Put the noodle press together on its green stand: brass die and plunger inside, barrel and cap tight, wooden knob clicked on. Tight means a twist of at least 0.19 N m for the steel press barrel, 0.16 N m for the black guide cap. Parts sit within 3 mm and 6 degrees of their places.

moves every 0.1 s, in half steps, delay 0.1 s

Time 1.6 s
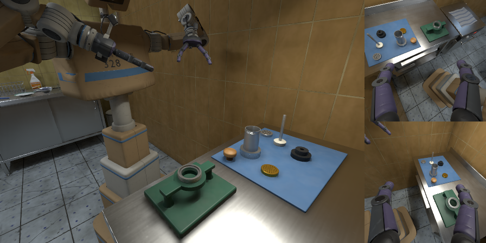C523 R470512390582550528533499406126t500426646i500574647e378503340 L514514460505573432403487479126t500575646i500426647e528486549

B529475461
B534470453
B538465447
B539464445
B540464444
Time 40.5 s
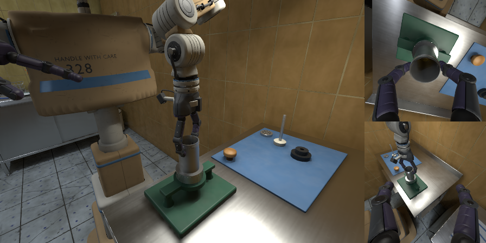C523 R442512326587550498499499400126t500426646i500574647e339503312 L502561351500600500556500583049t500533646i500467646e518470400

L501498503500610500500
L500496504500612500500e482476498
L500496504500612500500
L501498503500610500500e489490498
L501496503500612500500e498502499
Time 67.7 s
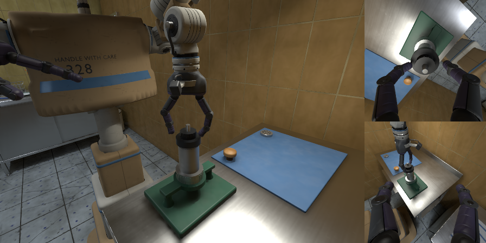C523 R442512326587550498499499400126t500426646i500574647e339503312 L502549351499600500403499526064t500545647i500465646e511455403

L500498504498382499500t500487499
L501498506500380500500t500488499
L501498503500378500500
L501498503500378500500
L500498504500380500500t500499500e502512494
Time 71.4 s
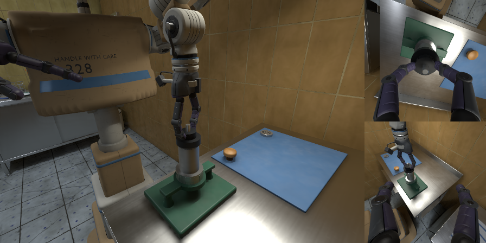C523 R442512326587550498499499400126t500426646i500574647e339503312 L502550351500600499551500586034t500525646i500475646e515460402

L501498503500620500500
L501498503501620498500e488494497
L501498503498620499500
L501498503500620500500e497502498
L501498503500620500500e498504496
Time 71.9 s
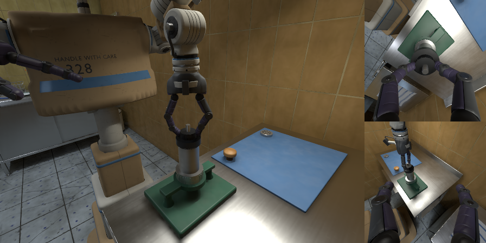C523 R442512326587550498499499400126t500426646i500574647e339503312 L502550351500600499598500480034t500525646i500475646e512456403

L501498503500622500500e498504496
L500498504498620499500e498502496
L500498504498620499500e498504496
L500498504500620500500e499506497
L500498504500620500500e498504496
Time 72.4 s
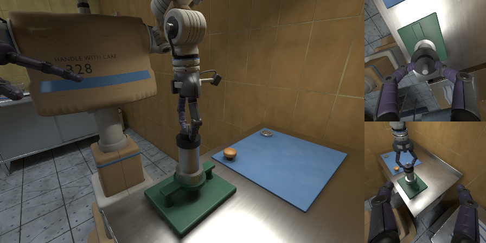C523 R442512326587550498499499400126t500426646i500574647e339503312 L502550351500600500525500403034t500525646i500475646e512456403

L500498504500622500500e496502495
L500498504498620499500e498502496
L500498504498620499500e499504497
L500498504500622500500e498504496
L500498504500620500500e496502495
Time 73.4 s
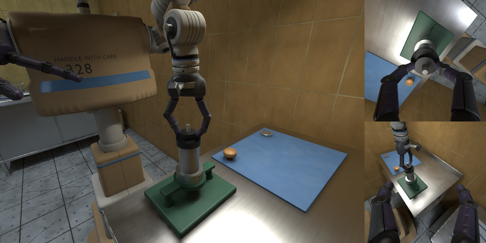C523 R442512326587550498499499400126t500426646i500574647e339503312 L502550351500600500404500530037t500527646i500473646e510454403

Lt500508500i500492500
Li500494500
Lt500503500
L500498504498492499500
L500498504498450499500
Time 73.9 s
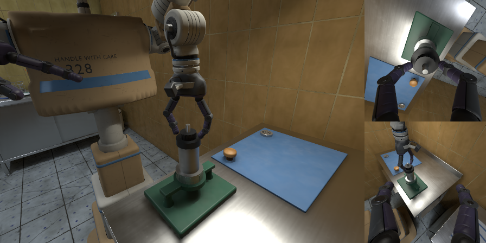C523 R442512326587550498499499400126t500426646i500574647e339503312 L502550351500600500408500539053t500535646i500466646e510454403

L501498503500406500500
L501498503499384502500
L501498503499380502500
L501498503500378500500
L500498504500380500500
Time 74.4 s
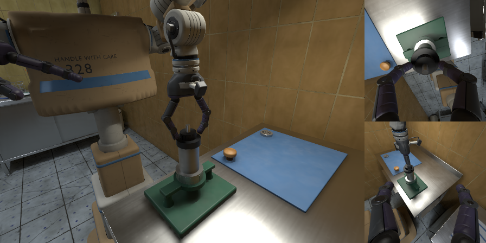C523 R442512326587550498499499400126t500426646i500574647e339503312 L502550351500600499413500451053t500535646i500466646e514458403

L500498504500380500500
L502498504500378500500
L502498504500378500500e502514494
L500498504500378500500e495500497
L498498503500380500500
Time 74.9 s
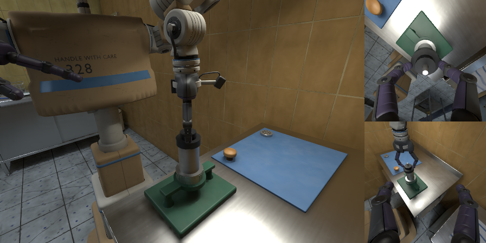C523 R442512326587550498499499400126t500426646i500574647e339503312 L502550351500600500507500400053t500535646i500466646e517464402

L498496503500382500500e498506496
L501498506500378500500e497500498
L501498506499378502500e497498498
L501498503499378502500e497500498
L501498503500378500500e495500497
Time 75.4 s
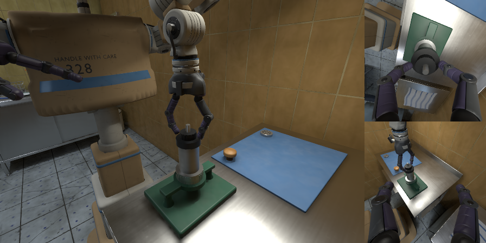C523 R442512326587550498499499400126t500426646i500574647e339503312 L502550351500600500593500463053t500535646i500466646e517464402

L501498503500380500500
L500498504500378500500e498506496
L501498506499380502500e497496501
L500496504499382502500t500495500i500505500e497498498
L500498504500378500500e497502498
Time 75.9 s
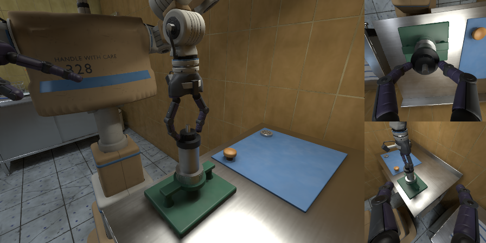C523 R442512326587550498499499400126t500426646i500574647e339503312 L502550351500600500574500567053t500535646i500466646e517463402

L501498503500378500500t500495500e497502498
L501498503499382502500t500495500i500505500e499504497
L502496504499386502500t500495500
L501498506500428500500t500499500i500504500
Lt500501500i500501500
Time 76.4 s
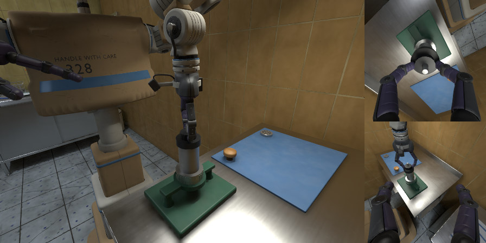C523 R442512326587550498499499400126t500426646i500574647e339503312 L502550351500600500478500598039t500527646i500472646e517464402

Lt500491498i500513497
Lt500481494i500525491
L500498504500508500500t500475490i500534485
L500498504500550500500
L501498503500594500500t500476491i500535485
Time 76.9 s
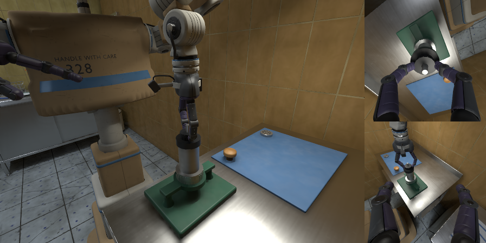C523 R442512326587550498499499400126t500426646i500574647e339503312 L502550351500600500480500598034t500525645i500474646e517465401

L501496503500616500500e485476502
L500496504500620500500
L500498504500622500500
L500498504500620500500
L500496504500622500500e480478501
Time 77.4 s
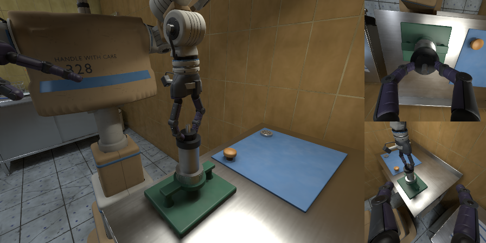C523 R442512326587550498499499400126t500426646i500574647e339503312 L502550351500600500569500573034t500525646i500474646e515460402

L500498504500622500500e484486499
L500498504500620500500e492496497
L500496504500620500500e498502496
L500498504498622499500e498502496
L500498504498620499500e499504497
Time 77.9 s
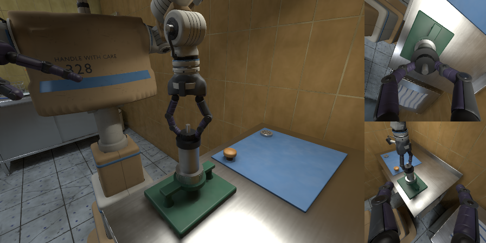C523 R442512326587550498499499400126t500426646i500574647e339503312 L502550351500600500591500459034t500525646i500475646e512457403

L501496506501620498500e498504496
L501498506501620498500e498504496
L501498506500622500500e497502498
L501498506500620500500e498504499
L501498506500622500500e499506497
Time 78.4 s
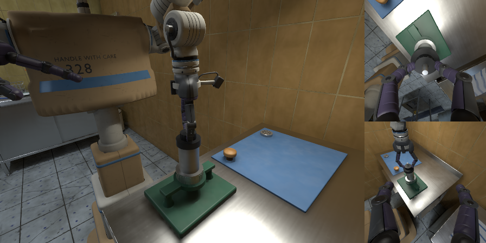C523 R442512326587550498499499400126t500426646i500574647e339503312 L502551351500600500514500401034t500525646i500475646e512456403

L501498506500620500500e498504496
L502498504498622499500e498502496
L502498504498620499500e498502496
L502498504500622500500e499506494
L502498504500620500500t500481493i500526490e496504495
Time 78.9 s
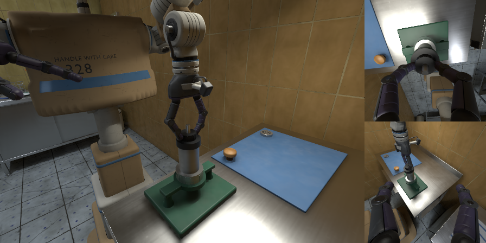C523 R442512326587550498499499400126t500426646i500574647e339503312 L502551351500600500411500455034t500525646i500475646e512456403

L502498504500620500500t500494498i500509498e495502497
L501498503498614499500t500501500i500499500
L501498503498572499500t500503500i500497500
Lt500504500i500495500
L500498504t500508500i500491500
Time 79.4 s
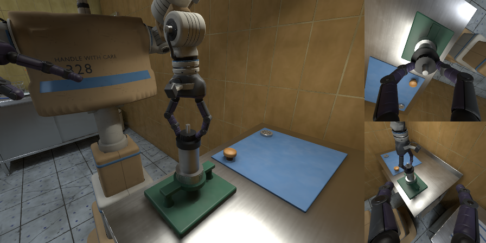C523 R442512326587550498499499400126t500426646i500574647e339503312 L502551351500600499408501539039t500528646i500473646e511455403

Li500494500
L500498504500500500500t500504500
L501496506500492500500
L501496503500450500500
L501498503500406500500
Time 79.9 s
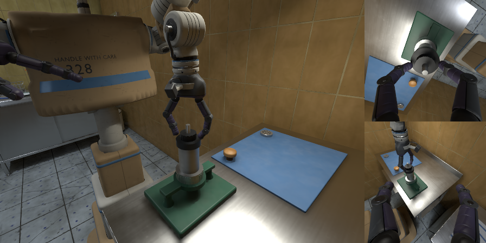C523 R442512326587550498499499400126t500426646i500574647e339503312 L502551351500600499406501534053t500536646i500466646e511455403

L501500503499386502500
L501498503499384502500
L500498504500380500500
L500498504500380500500
L500498504500384500500
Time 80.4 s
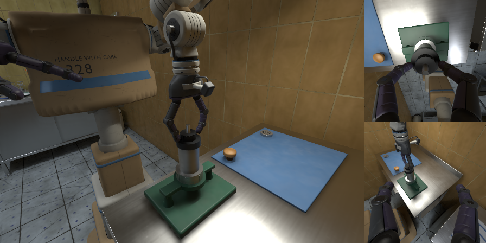C523 R442512326587550498499499400126t500426646i500574647e339503312 L502551351500600500418500442053t500536646i500466646e515461402

L500498504500382500500e503516495
L500498504500382500500
L501498503500382500500e498504496
L501498503500382500500e496496500
L500496504500380500500e495498497
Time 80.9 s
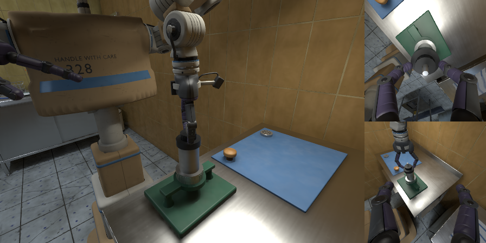C523 R442512326587550498499499400126t500426646i500574647e339503312 L502551351500600500525500403053t500536646i500466646e517465402

L500498504500380500500e497502498
L502498504499380502500e499504497
L501498506499382502500e499504497
L500498504500382500500e495500497
L500498504500380500500e493500496
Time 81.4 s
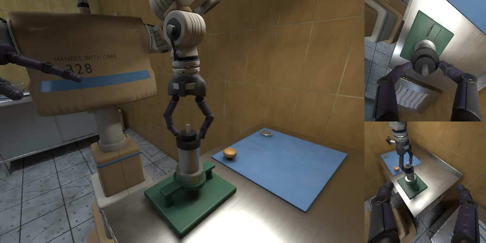C523 R442512326587550498499499400126t500426646i500574647e339503312 L502551351500600500598500480053t500536646i500466646e517464402

L501498503499382502500t500495500i500504500e497500498
L501498503499382502500e498502499
L501498503500380500500t500495500i500504500e498506496
L500498504500382500500t500495500i500504500e498504496
L500498504500388500500t500495500i500504500e497500498
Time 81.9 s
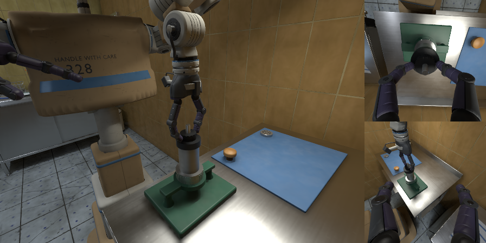C523 R442512326587550498499499400126t500426646i500574647e339503312 L502551351500600500571500571045t500531646i500469646e517464402

L501498506499430502500t500495500i500504500
Lt500500501i500504500
L501498503500496500500t500496499i500505499
Lt500487496i500519495
Lt500478491i500530488
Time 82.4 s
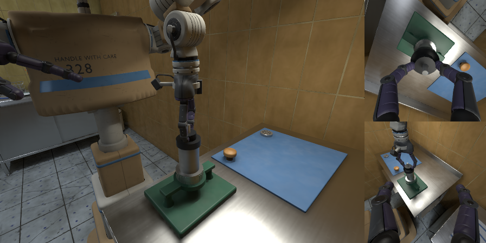C523 R442512326587550498499499400126t500426646i500574647e339503312 L502551351500600500524500597037t500527646i500473646e517464402

L500496504500508500500t500475490i500533486
L500496504500546500500t500475490i500534485e490486501
L500496504500588500500
L500496504500606500500
L500496504500610500500
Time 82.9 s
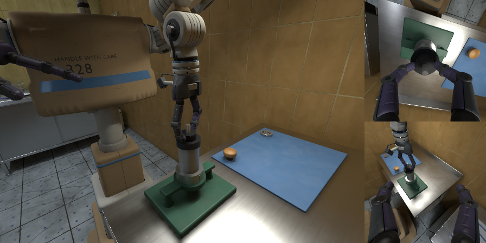C523 R442512326587550498499499400126t500426646i500574647e339503312 L502551351500600500563500578034t500525646i500474646e516462402

L500496504500612500500e483478501
L500496504500612500500
L500496504500610500500
L500496504500610500500e497502498
L500496504498612499500
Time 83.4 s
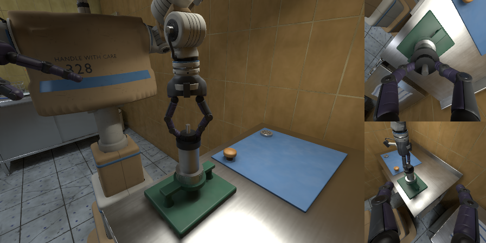C523 R442512326587550498499499400126t500426646i500574647e339503312 L502551351500600500599500487034t500525646i500474646e512457403

L500496504498610499500e498504496
L500496504500610500500e499506494
L500496504500610500500e498504496
L501498506498608499500e498502496
L501496506498610499500e498504496
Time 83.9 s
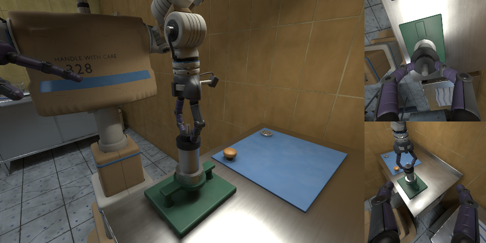C523 R442512326587550498499499400126t500426646i500574647e339503312 L502551351500600500540500408034t500525646i500474646e512457403

L501496506501610498500e496504495
L501496506500610500500e496504495
L501496506500610500500e499504497
L501496506498612499500
L501496506498608499500e497500498
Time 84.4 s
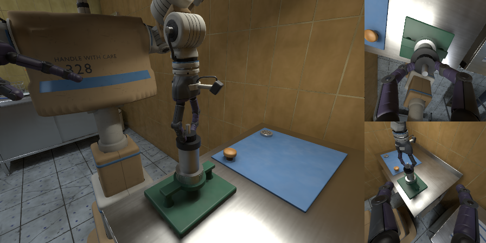C523 R442512326587550498499499400126t500426646i500574647e339503312 L502551351500600500441500419034t500525646i500475646e512457402

L501496506500608500500e500508496
L502496504500610500500e500508496
L502496504500608500500e498504496
L501496506500594500500
L502496504500582500500
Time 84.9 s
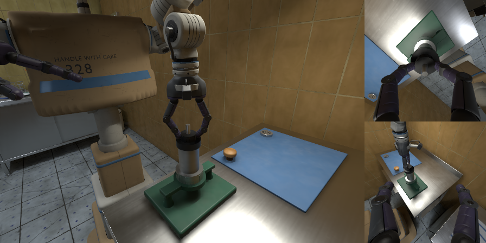C523 R442512326587550498499499400126t500426646i500574647e339503312 L502551351500600500400500497034t500525646i500475646e512457403

L502496504500576500500
L502496504500568500500
L502496504500546500500
hold
L501496503
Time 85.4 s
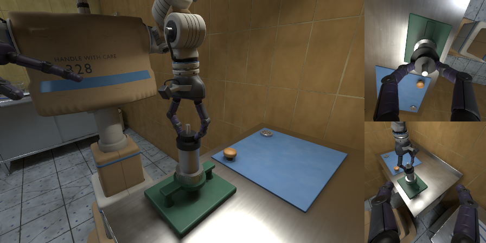C523 R442512326587550498499499400126t500426646i500574647e339503312 L502551351500600500417500557034t500525646i500475646e510454403

hold
Lt500481494i500526491
Lt500494499i500509498
L501494503t500501500i500499500
Lt500503500i500497500
L500492504498500499500t500504500i500495500
L501486506500484500500t500513500i500486500
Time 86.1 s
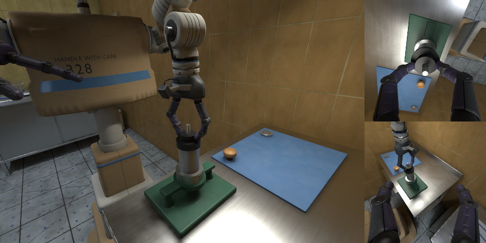C523 R442512326587550498499499400126t500426646i500574647e339503312 L502551351500600500418500557039t500528646i500473646e509454403

L503480509500464500500i500489500
L505466510499436502500t500508500
L507452514497410501500
L513450518495396504500
L518460524491394506500
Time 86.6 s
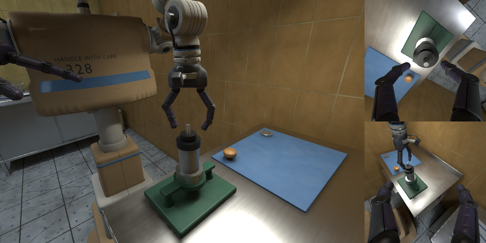C523 R442512326587550498499499400126t500426646i500574647e339503312 L503544353500600499401500515063t500541646i500461646e512452406

L524476530486394510500
L528490534481394514500t500502500i500498500
L533506540476396523500
L537520545471400527500t500501500e588540592
L539530551473402530500
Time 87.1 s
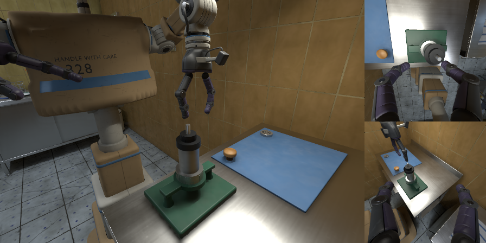C523 R442512326587550498499499400126t500426646i500574647e339503312 L510539359496598481433484427066t500542646i500460646e531454422

L539536554476398537500
L540540556481398540500
L540542559489398540500
L540540559496402540500e526546578
L539540561497398541500e516540572
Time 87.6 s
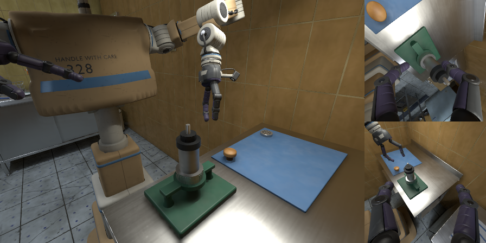C523 R442512326587550498499499400126t500426646i500574647e339503312 L520549373495590457525460412067t500542646i500459646e548470448

L537540561500400540500e509538563
L538542563501400539500e505538558
L542550565501400539500e502540560
L542560565500402538500
L540572559498422529500
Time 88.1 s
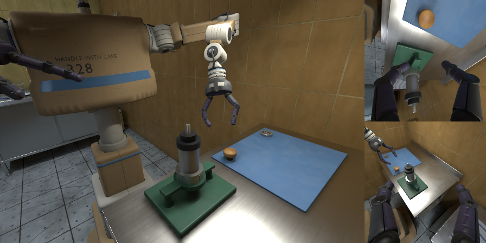C523 R442512326587550498499499400126t500426646i500574647e339503312 L532562389503589455595484475067t500542646i500459646e551481468

L540582549497448519500
L531572534499474509500
L519552522
L508524510
hold
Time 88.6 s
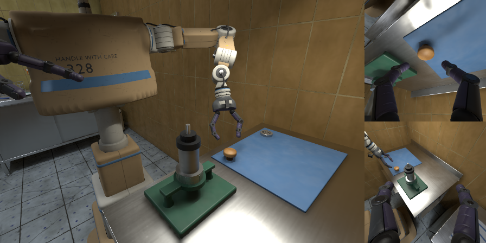C523 R442512327587550498499499400126t500426646i500574647e339503312 L541579400507590456599500517067t500542646i500459646e549491478

hold
hold
L497498501
hold
L498504496t500497500i500504500
L499518490t500490499i500515499
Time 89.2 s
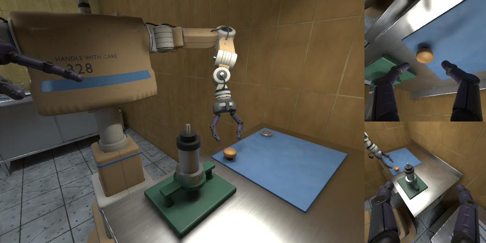C523 R442512326587550498499499400126t500426646i500574647e339503312 L541582400507590456599500516067t500542646i500459646e549491478

L501532484t500496500i500505500e507518474
L500540478t500488498i500515497e507526467
L500538481t500503500i500495500
L501532484498498499500i500493501
L499518490
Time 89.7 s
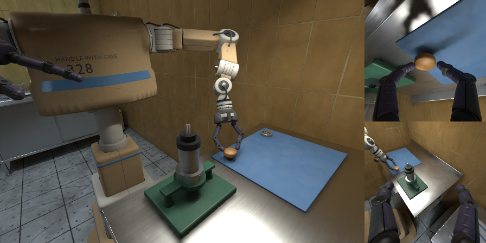C523 R442512326587550498499499400126t500426646i500574647e339503312 L542591395507590456599500516049t500534645i500469645e551496471

L498506496
hold
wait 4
L498498499
hold
L497496501
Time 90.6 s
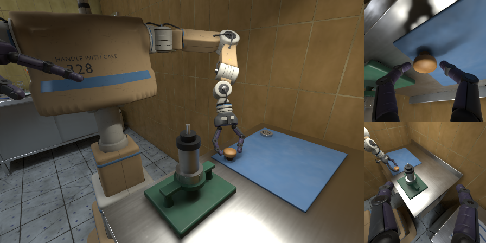C523 R442512326587550498499499400126t500426646i500574647e339503312 L542593394508589456599500517059t500538646i500463647e551497469

L497496501
hold
Lt500495500i500505500
L497498501
L497500501t500495500i500505500
Lt500495500i500505500
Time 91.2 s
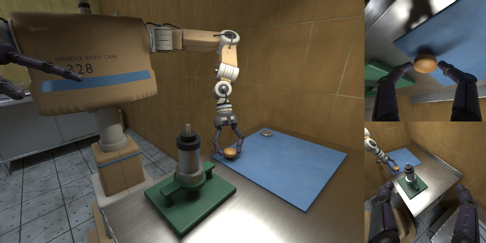C523 R442512326587550498499499400126t500426646i500574647e339503312 L542593394508589456599500517051t500534646i500466647e551497468

Lt500495500i500505500
Lt500495500i500505500
Lt500498499i500504499
Lt500494499i500510498
L499496502t500490498i500516496
L499494502t500489497i500517495
